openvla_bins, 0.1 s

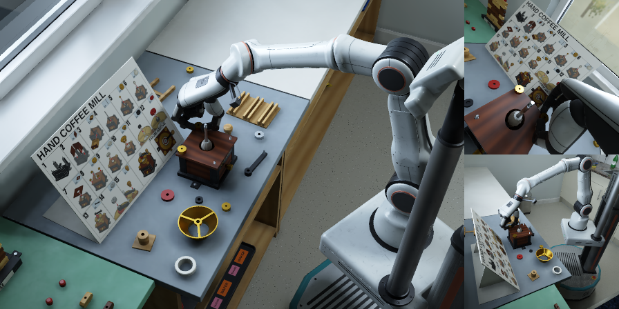R -95 -71 1812, 0 68 74, -99 -10 10, 4, tips 24 49 153, 25 84 155, 9 64 89, -14 60 79, -31 60 72. Base. Camera 1389, -1 -67 -74

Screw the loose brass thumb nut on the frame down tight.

128 128 128 128 128 128 0 128 128 128 128 128 128 128 128 128 128 128 128 128 128 128 128 128 128
